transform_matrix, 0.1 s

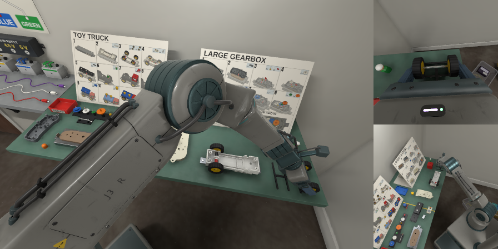R 737 -284 23, 41 -62 -67, -83 -55 0, 93. Camera 266 -129 550, 51 42 -75, 67 -74 5
matrix: 0.372 -0.834 0.408 0.737 -0.556 -0.552 -0.622 -0.284 0.744 0.004 -0.669 0.023; gripper: 0.093

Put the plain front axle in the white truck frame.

matrix: 0.371 -0.834 0.408 0.737 -0.556 -0.551 -0.622 -0.284 0.743 0.004 -0.669 0.030; gripper: 0.083
